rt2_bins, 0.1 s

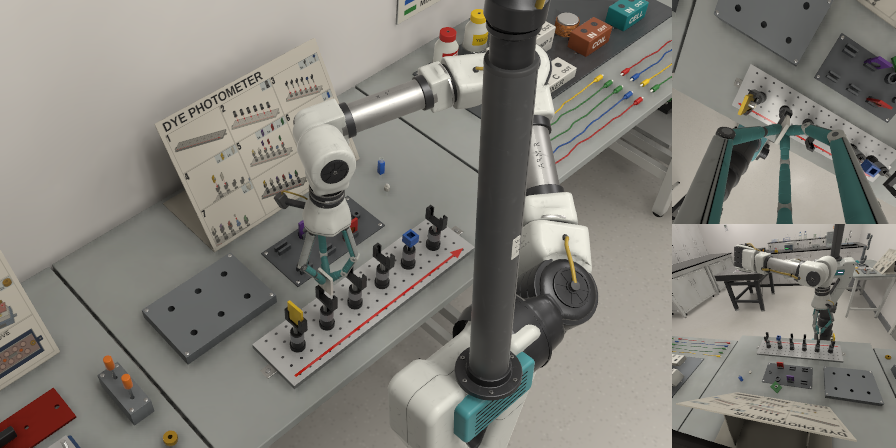R 429 -71 161, -2 3 -100, 2 -100 -3, 2, tips 0 -10 199, 4 4 198, -5 4 198. Base. Camera -328 556 1406, 51 -43 -75, -65 -76 0

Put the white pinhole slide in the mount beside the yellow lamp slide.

0 128 128 126 129 128 128 251 128 128 128 128 128 128 128 128 128 128 128 128
